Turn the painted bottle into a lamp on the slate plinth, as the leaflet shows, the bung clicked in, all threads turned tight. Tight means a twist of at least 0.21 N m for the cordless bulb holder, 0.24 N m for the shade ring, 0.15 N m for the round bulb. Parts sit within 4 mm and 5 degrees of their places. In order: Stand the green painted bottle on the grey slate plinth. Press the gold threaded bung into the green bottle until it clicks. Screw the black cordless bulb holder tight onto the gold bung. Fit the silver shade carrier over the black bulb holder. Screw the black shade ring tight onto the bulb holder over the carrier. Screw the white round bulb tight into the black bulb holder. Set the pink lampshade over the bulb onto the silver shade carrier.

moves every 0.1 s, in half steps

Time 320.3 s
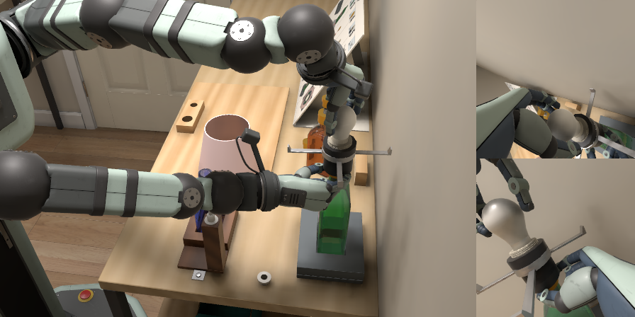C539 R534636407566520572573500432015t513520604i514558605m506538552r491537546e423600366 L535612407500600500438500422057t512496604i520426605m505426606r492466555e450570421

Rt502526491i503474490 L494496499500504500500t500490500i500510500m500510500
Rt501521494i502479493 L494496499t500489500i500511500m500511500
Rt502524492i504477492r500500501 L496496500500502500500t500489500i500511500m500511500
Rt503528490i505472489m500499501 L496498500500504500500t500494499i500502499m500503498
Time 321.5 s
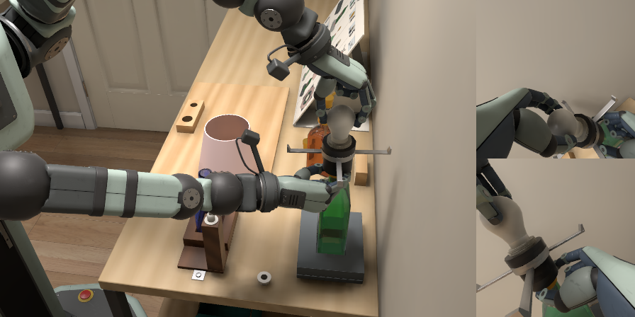C539 R534637407566520572573501432015t516520604i520557606m506538552r491537547e423600366 L534612407500600500402499522037t513486604i520437605m505437606r492466551e444543441

Rt498526491i496474490 L496496500500608500500
Rt501531488i502471487m500500501 L496496500500608500500r500499498
Rt503534485i501467484 L494496497500606498500
Rt501538482i499464481 L494498495500604498500
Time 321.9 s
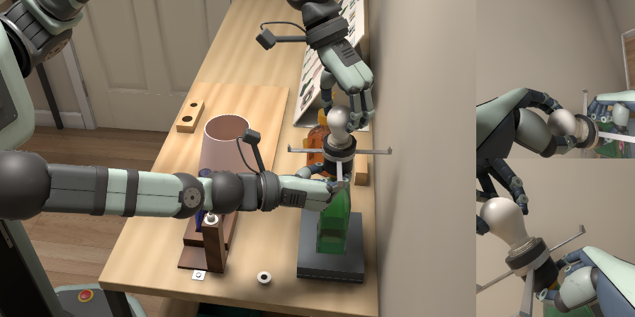C539 R534636407567520572573501432015t513520604i515558605m506538553r491537547e423600366 L534612407500600500447500585037t513487605i520437605m505437606r492465548e457550456

Rt505540479i505461477 L496494498500590498500m500513496r500499499e581624536
Rt505537482i506464481 L498494504500572498500
Rt504530488i505470487m500500499r500500499 L493494505498546500500
Rt503523492i504476491 L492494503498520500500
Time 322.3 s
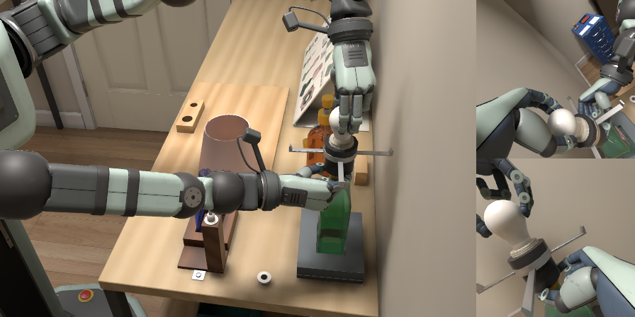C539 R534636407567519572573500432015t513520604i513558605m506538553r491537547e423600366 L535612407500600500497500600037t513487605i521437605m506437606r492464547e470573459

Rt502522493i503478493
Rt501520494i501480493 L488494499500500500500
Rt500525491i499475490r500500501 Li498512498r500499499
Rt502524492 Lt501487498i499506499m500506498
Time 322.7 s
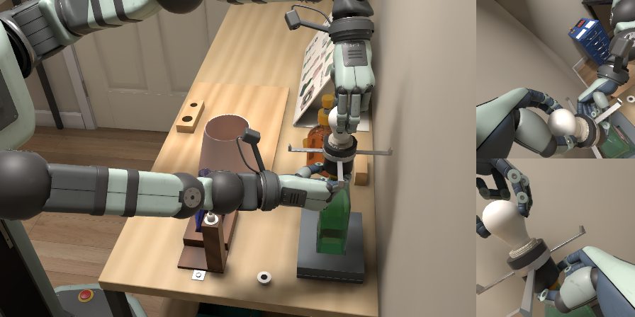C539 R534636407567519572573500432015t512520604i512558605m506538552r491537546e423600366 L535612407500600500499500600037t513487604i521437605m506437606r492464547e470574459

Rt503520494i504480494 L492494499500498500500t500501500i500501500m500501500r500501500
Rt503524492i504476491 Li500500499m500499500r500501501
Rt504528489i505472488m500500501 L492496499500496500500i500499500
Rt504532487i506469486 L492498499500482500500t500499500
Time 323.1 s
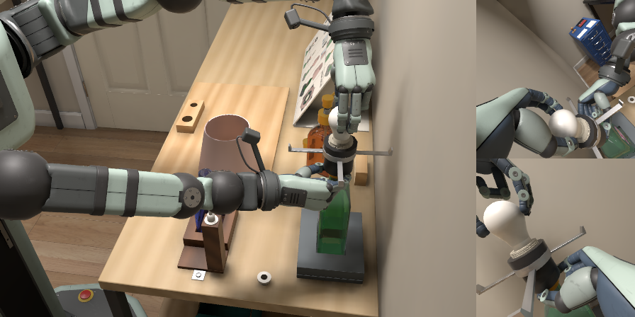C539 R534636407567519572573500432015t512520604i512558605m506538552r491537547e423600366 L535611407500600500498500600041t513489605i521436605m506435606r492465547e470574459

Rt505536484i507465483 L490500497500460500500t500501500i500499500m500499500
Rt504534485i506467484 L488500497500438500500t500504500i500495500m500495500r500500501
Rt503528490i505472489m500500499 L490498497500420500500t501507500i500492500m500491499r500501504
Rt504533486i506468485 L494498499500410500500t500507500i499491500m500491499r500502505
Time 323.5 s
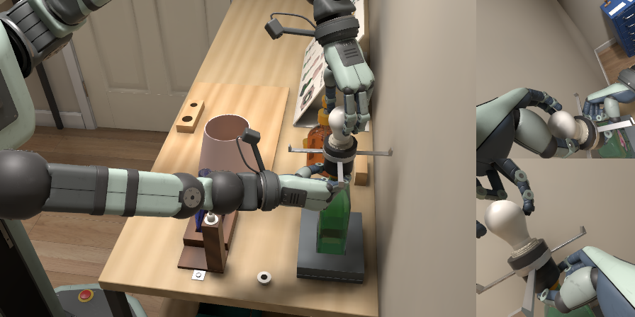C539 R534636407567519572573500432015t513520604i512558605m506538553r491537547e423600366 L534611407500600500465500594047t512492605i521432605m506432606r492465548e460554457

Rt505537483i507464482 L496502502500400500500t500504500i499495500m500495499r500501505e433434447
Rt505540479i508461478 L498502502500394500500t500501500r500500504
Rm500500501 L498500502500392500500
Rt505536482i507464481 L498500500500392500500
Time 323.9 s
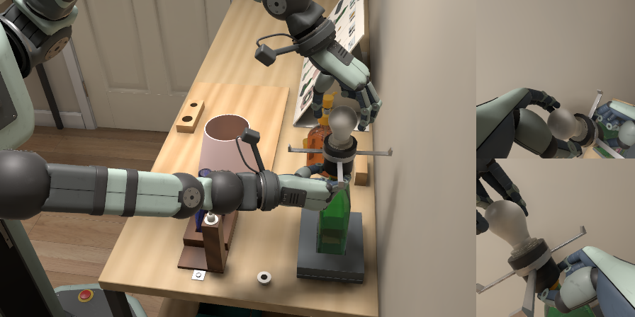C539 R534636407567519572573500432014t513521604i513558605m506538552r491537547e423600366 L534611407499600500411499545059t513497605i520426605m506425605r492466554e446542444

Rt503529488i505470487m500500499r500500499 L498502498500392500500
Rt502521493i503477492 L498502498500392500500
Rt502519494i503480493m500500499 L498502498500394500500
Rt502522493i504478492 L498502498500400502500
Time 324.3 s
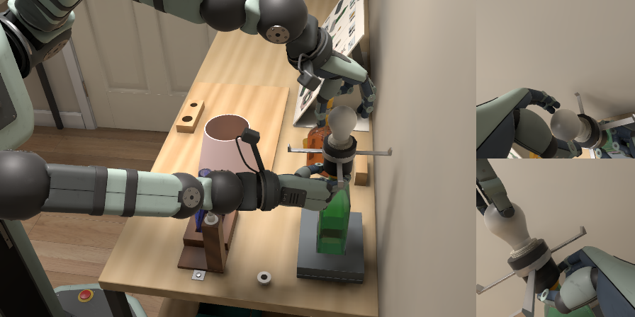C539 R534636407567519572573500432015t512520604i512558605m506538551r491537546e423600366 L535611408501600500409501459058t513496605i520426605m506425605r492466555e444551428

Rt503526491i505474490m500500501 L496504496498416502500
Rt502525492i504476491 L492504495498438500500
Rt502522493i504478493 L492502499500466500500
Rt503526491i505474490
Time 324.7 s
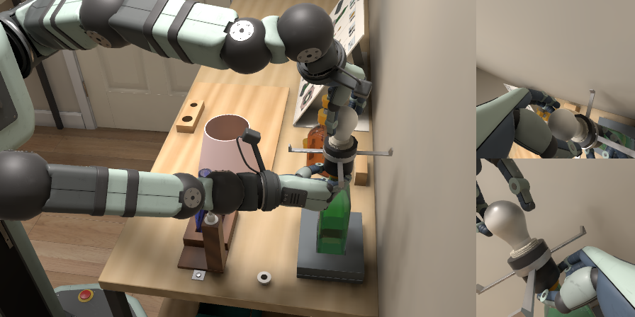C539 R534636407567519572573500432015t512520604i513558605m506538552r491537546e423600366 L535611407500600499437500422058t513496605i520426605m506425605r492466555e450570421

Rt503530488i505470487r500500501
Rt504534485i507467484 L494498503
Rt505539480i508462479 Lt500499500i500502500m499502500
Rt504537482i507464481 L496500502500502500500t500495500i500505500m499506500
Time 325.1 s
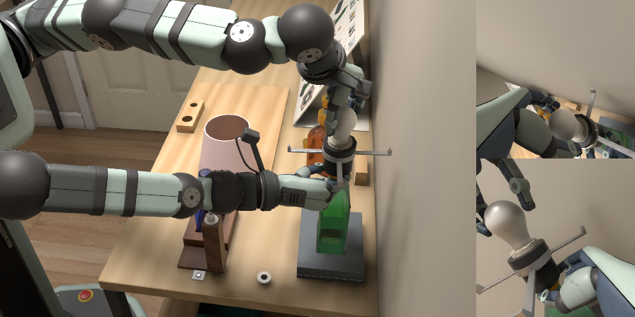C539 R534636407567519572573500432015t512520604i512558605m506538552r491537547e423600366 L535611407500600500438500422058t513496605i520426605m506425605r492466555e451571421

Rt503532487i506469486 L496500502500504500500t500492500i500509500m500509500
Rt504535484i507465482 Lt500489500i500510500m500510500
Rt504538481i507462479 L494498501500502500500t500489500i500511500m500511500
Rt505540479i508461477 L494500501500502500500t500490500m500511500
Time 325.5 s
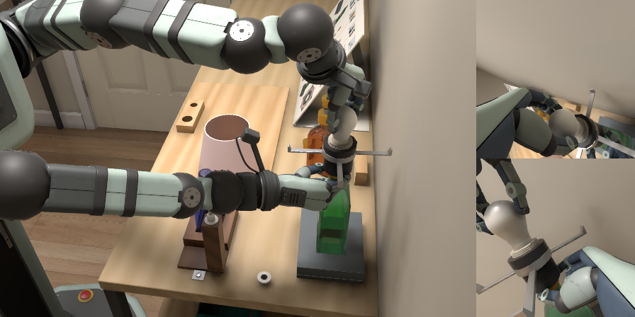C539 R534636407567519572573500432015t512521604i512558605m506538552r491537547e423600366 L535611407500600500436500423041t513488605i520435605m505434605r492466555e450570421

L496500502500508500500t500495499i500502499m500502499
Rt504533485i506466484r500500499 L496500502500528500500t501484497i499505499m500504498r500500498
Rt502526490i504473489m500500499 L496500504502554500500t501474493i499510497m500509496
Rt501521493i503478492 L494498503502580498500t501474494i499511498r500500498
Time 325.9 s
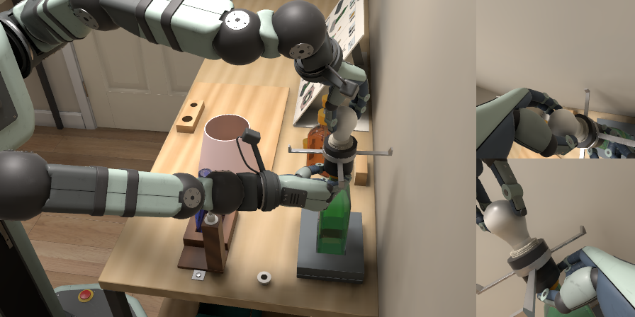C539 R534636407567519572573500432015t513521604i513558605m506538552r491537546e423600366 L535612407500600500426499433039t513487605i520436605m505436605r492466554e447561423

Rt501520494i502480493 L494498501500600498500t501473493i499515497m500514496r500500498e477404568
Rt502524492i503476491m500500501 L494496499498608500500t501474493r500500498
Rt503528490i505472489 L494496499500608500500r500500498
Rt502521494i502480493 L496498498500608498500r500500498
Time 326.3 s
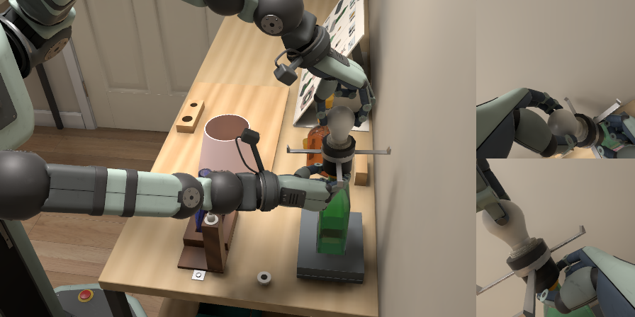C539 R534636407567520572573500432015t513520604i515558605m506538552r491537546e423600366 L534612407499600500400499499037t513487605i521437605m506436605r492466552e444544439

Rt501524492i501476491 L496498498500608498500
Rt502523493i503478492 L494496499500608500500r500500498
Rt502520494i503481494 L494496499500608500500
Rt503525492i504477492 L494496497500608500500
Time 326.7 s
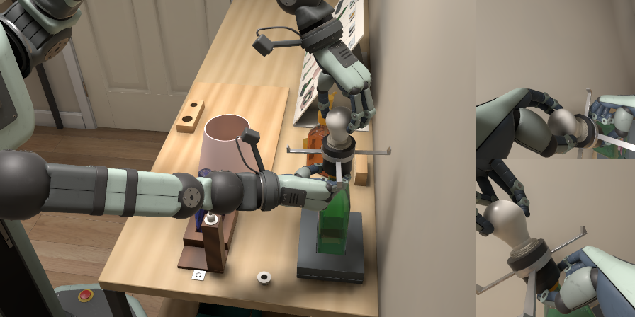C539 R534636407567520572573500432016t512520604i514558605m506538552r491537546e423600366 L534612407499600500436499577037t513487605i521437605m506436605r492466549e454547455

Rt503531488i504471487r500500501 L494496497500602498500r500499498
Rt503527491i503474490 L494496499500586498500e574624523
Rt503530488i504471487 L494496501500564498500
Rt502526491i503474490 L494494503498536500500
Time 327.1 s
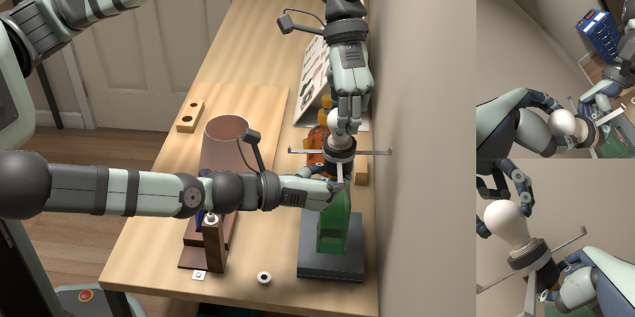C539 R534636407567520572573500432015t513520604i514558605m506538552r491537547e423600366 L534612407500600501494499600037t513487604i521437605m506436605r492465547e469569460

Rt502525491i503476491 L492494503
Rt502522493i501478492
Rt501526491i499474490
Rt502530488i502470487
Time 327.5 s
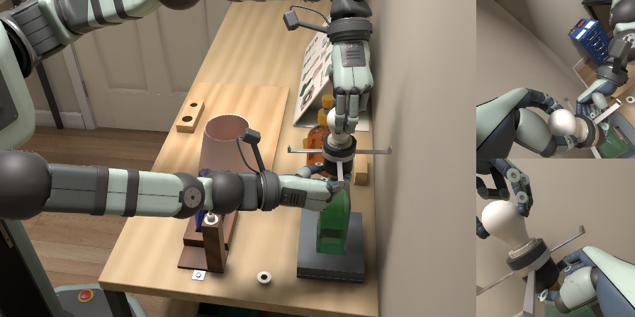C539 R534636407567520572573500432015t513520604i514558605m506538552r491537547e423600366 L534612407500600500499500600037t513487604i521437605m506436605r492465547e470573460

Rt502523493i502477492r500500499
Rt502520494i501480493
L488492497
Ri502480494 L488492497
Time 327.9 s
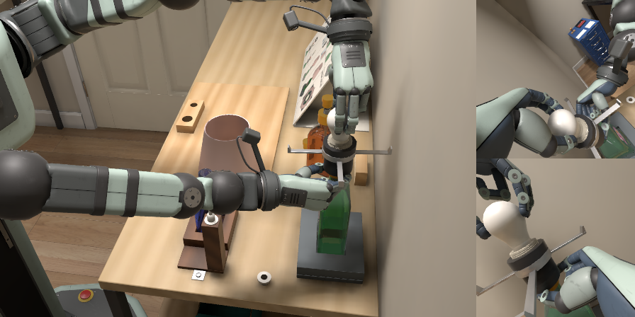C539 R534636407567519572573500432016t512520604i512558605m506538552r491537546e423600366 L534612407500600500499500600037t513487604i521437605m506436605r492465547e470572459

Rt504523492i504478492r500500501
Rt504528490i505474490
Rt504532487i505470486
Rt505536483i507465482 Lt502476494i498512497m499512496r500499500
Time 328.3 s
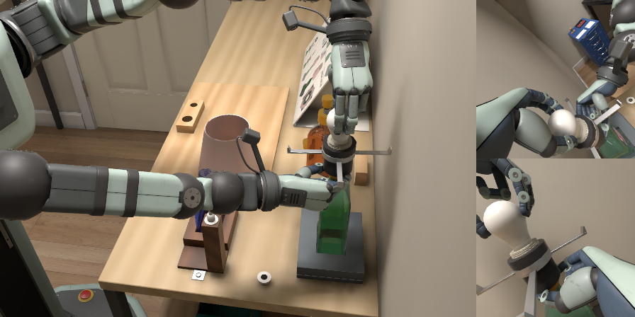C539 R534636407567519572573500432015t512520604i513557605m506538552r491537547e423600366 L534612407500600500499500600038t513487604i521437605m506436605r492465547e470572459

Rt506540479i508462478 Lt501489498i499506499m500506498
Rt506541479i507461478 L490494499500498500500t500501500i501500500m501500500r500501500
Rt506540479 L490494499i500499500m501499500r500501500
Ri507462479 L492496499500496500500m500499500
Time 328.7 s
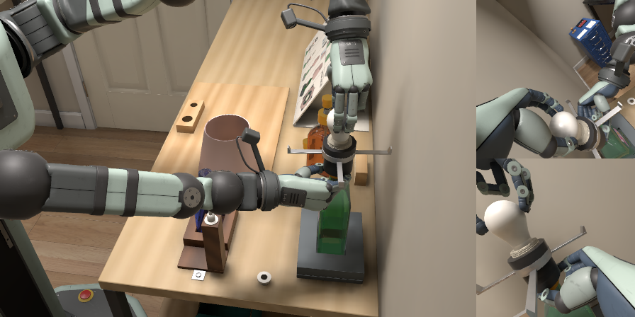C539 R534636407567519572573500432014t513521604i513558605m506538552r491537547e423600366 L533611407500600500498500600040t513489604i521437605m506436605r492465547e469571459

Rt504533486i505467485r500500499 L494502499500480500500t500501500i500498500m500498500
Rt503525491i504474490m500500499 L494502497500458500500i500497500m500497500
Rt502520494i502480493 L492500497500436500500t500505500i500494500m500494500r500500501
Rt503524492i504475491 L494498499500416500500t501507500i499491500m500492500r500501504
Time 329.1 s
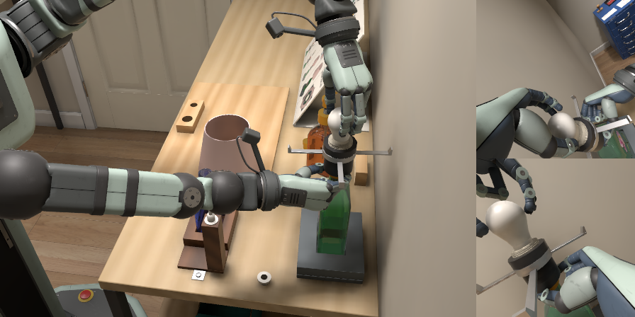C539 R534636407567519572573500432015t512520604i512558605m506538552r491537546e423600366 L533611406500600500463500593048t512492605i521432605m506431605r492465548e463558459

Rt504530488i506470487 L498498502500404500500t500506500i499492500m499493500r500502505
Rm500500501 L498500502500398500500t500503500r500501505e433440447
Ri503470487 L498500502500394500500r500500504
Rt503526491i504474490 L498500502500392500500r500500503
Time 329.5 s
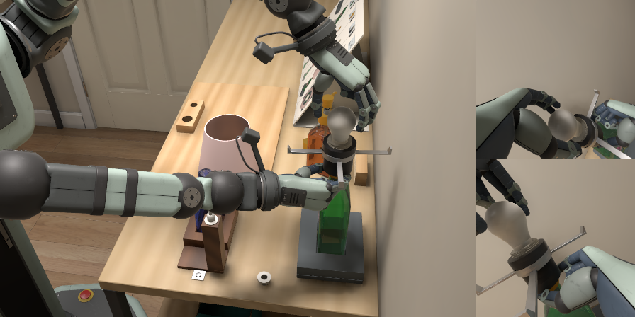C539 R534636407567519572573500432015t512520604i513558605m506538552r491537546e423600366 L534611407499600500409500542058t512497605i520426605m505425605r492466554e448543448

Rt504530488i505470487 L498500498500392500500r500500502
Rt504533486i504467484 L498502496500392500500
Rt504537482i503463480r500500501 L496502498500392500500
Ri504464481 L496502498500396500500t500499500
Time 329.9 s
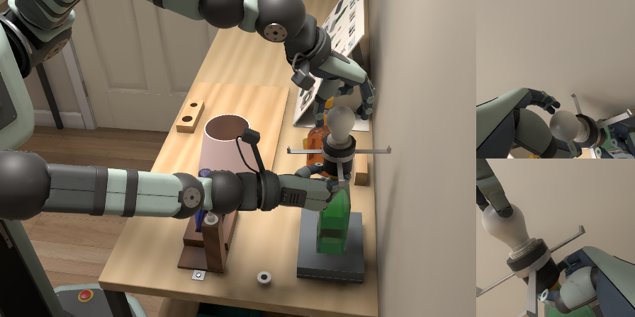C539 R534636407566519572574500432015t512521604i513558605m506538553r491537547e423600366 L534611408500600500406500465058t512497605i520426605m505425605r492467555e443548432

Rt504530488i504470487m500500499r500500499 L496502498500404502500
Rt504522493i503477492 L494502495498420502500
Rt503519494i502480493r500500499 L492502495498442500500
L490502497500472500500
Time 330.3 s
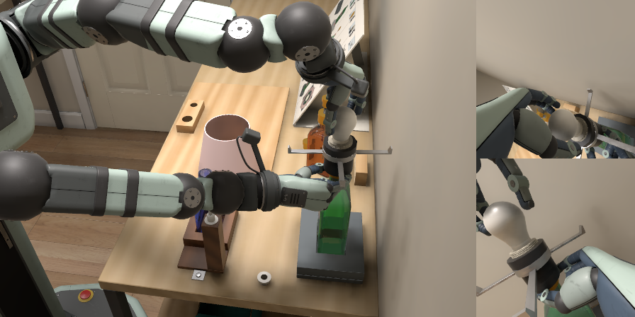C539 R534636407566519572574500432015t512520604i513558605m506538552r491537546e423600366 L534611407500600499437500422058t512496605i520426605m505425605r492467555e449568421

Rt503523493i503477492m500500501r500500501 L492500501502492500500
Rt504527490i505473489
Rt505531488i506470487
Rt506537483i507465482 Lt500498500i500502500m500502500
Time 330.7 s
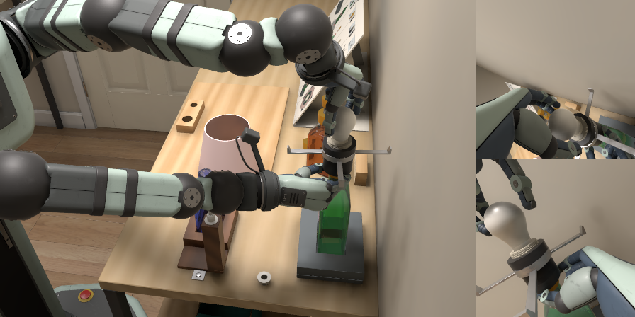C539 R534636407567519572574500432015t512520604i512558605m506538553r491537546e423600366 L534611407500600500438500422058t512496605i520426605m505425605r492467555e450571421

Rt506540479i508462478 L496502504500502500500t500494500i500506500m500506500
Rt506540479i508461478 L495502506t500491500i500509500m500509500
Rt506539480 L495500506500504500500t500489500i500510500m500511500
Rt505532486i506467484m500500499 Lt500489500i500511500m500511500
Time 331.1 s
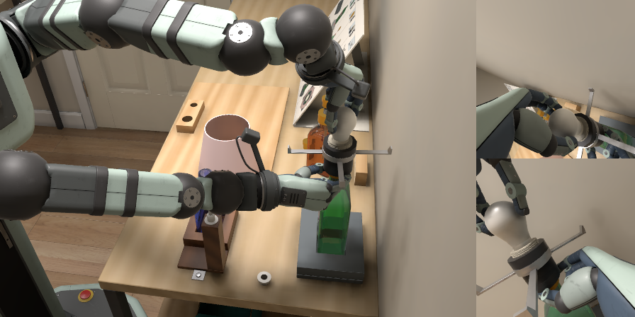C539 R534636407567519572573500432014t513521604i513558605m506538553r491537546e423600366 L534612407500600500436500423042t513488605i520434606m505434606r492467555e450570421

Rt503525491i504474490r500500499 L496500502500502500500t500499500i500501500m500503500
Rt503519495i503480494 L496500502500510500500t501490498i499504499m500504498r500500499
Rt503520494i503479493 L496502502500530500500t502479496i499508498m500507497r500500498
Rt502520494i502480493r500500501 L496500504500556500500t502474493i499512497m500510496r500500497
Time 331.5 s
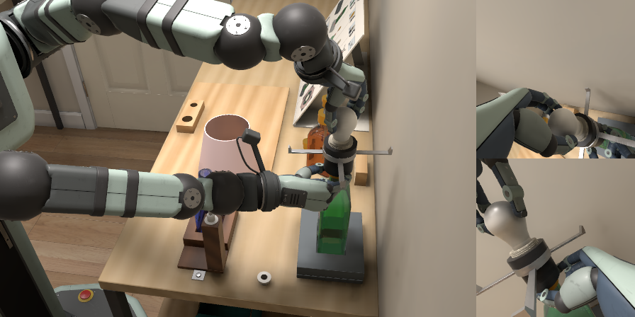C539 R534636407566519572574500432016t513520604i513558605m506538552r491537546e423600366 L535612407500600500429500430039t514487604i520436605m505436605r492466554e448565422

Rm500500501 L496498504500582500500t501475494
Rt503523492i504477492 L496498500500600498500t500474493i498514497m500513496r500500498
Rt504528490i505473490 L496496498500608498500m500513497r500500498e495432578
Rt504531487i506470486 L496496498500608498500r500500498
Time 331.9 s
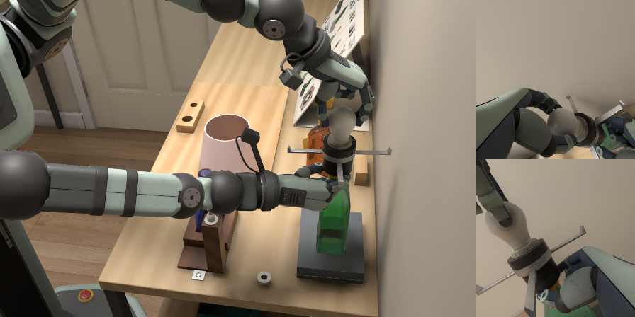C539 R534636407567519572573500432015t512520604i512558605m506538553r491537547e423600366 L534612407500600501400500500037t513486604i520436605m505436605r492466551e444546436

Rt505535484i507466483 L496496498500608500500
Rt505539481i507463480 L496498498500608500500m500513496r500500498
Rt506540479i508461478 L498496500500608500500
Rt505537483i507465482 L496496500500610500500
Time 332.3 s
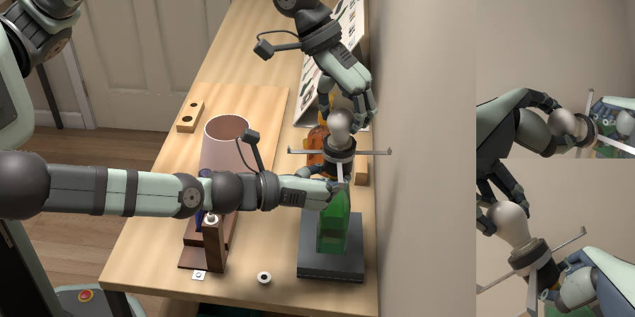C539 R534636407567520572573500432015t513521604i513558605m506538553r491537547e423600366 L534612407499600500423499564037t513486604i520436605m505436605r492466549e452545452

Rt503529488i505470487m500500499r500500499 L494496497498610500500r500499499
Rt502522493i503478492 L494496497498604498500
Rt502525491i504476491 L494496499500586498500e571626515
Rt503529489i505472488 L496496502500560498500
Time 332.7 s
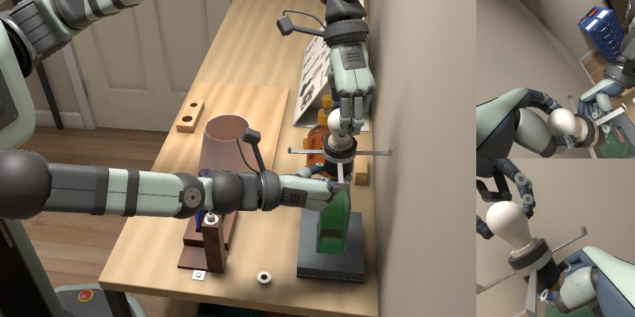C539 R534636407567520572573500432015t512520604i512558605m506538552r491537546e423600366 L535613407500600501492499600037t512486604i520436605m505436605r492465548e467565460

Rt503526490i505474490 L494496503498530500500r500499499
Rt502521493i503479493
Rt502521494r500500501
Rt502525491i504475491m500500501
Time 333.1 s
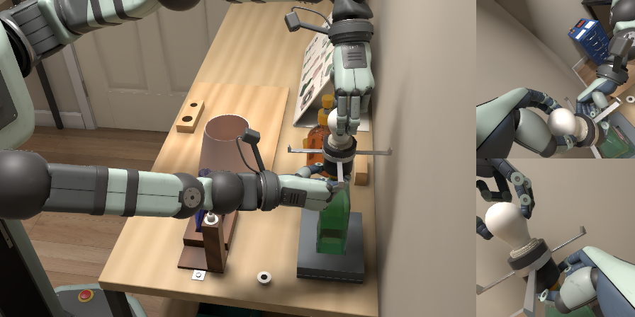C539 R534636407567519572573500432015t513520604i512558605m506538552r491537546e423600366 L535613407500600500500500600037t512486604i520436605m505436605r492465547e470573459

Rt503530489i505471488
Rt503534486i506468485
Rt504535484i507466483
Rt502528490i504472489
Rt502527490i504473489
Rt501520494i503480494m500500499
hold
Rt502526491i503474490 Lt501477494i499512498m500512497r500499500
Rt502529488i504470487m500500501 Lt500489499i500506500m500505499
